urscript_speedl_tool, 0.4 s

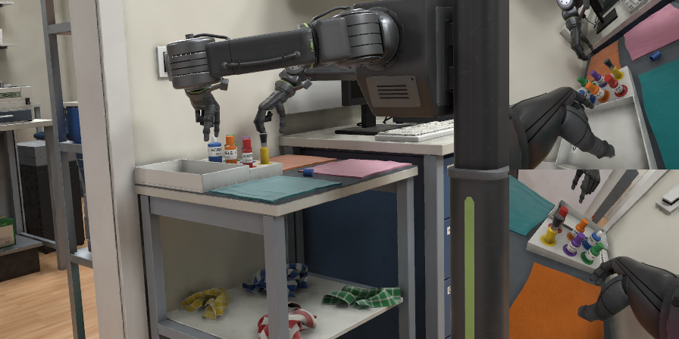R 42 188 1932, 0 100 0, -93 0 -37, 44, tips 12 11 105, 20 67 105, 6 67 105, -8 34 56, -18 33 50. L -117 164 1645, -3 100 1, -24 1 -97, 47, tips 13 1 105, 13 -81 106, 5 -36 63, -8 -34 55, -18 -33 50. Base. Camera 1095, -1 15 99, 100 5 0

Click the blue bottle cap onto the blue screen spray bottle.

speedl(in_tool([0.000, 0.000, 0.000, 0.00, 0.00, 0.00]), a=5) # right
rq_move(116) # right
set_thumb([0.000, 0.000, 0.000]) # right
set_index([0.000, 0.000, 0.000]) # right
set_middle([0.000, 0.000, 0.000]) # right
set_ring([0.000, 0.000, 0.000]) # right
set_little([0.000, 0.000, 0.000]) # right
speedl(in_tool([0.145, -0.052, 0.015, 0.00, -0.16, 0.05]), a=5) # left
rq_move(132) # left
set_thumb([0.000, -0.013, 0.000]) # left
set_index([0.000, 0.019, 0.000]) # left
set_middle([0.000, 0.000, 0.000]) # left
set_ring([0.000, 0.000, 0.000]) # left
set_little([0.000, 0.000, 0.000]) # left
set_base([0.000, 0.000, 0.000])
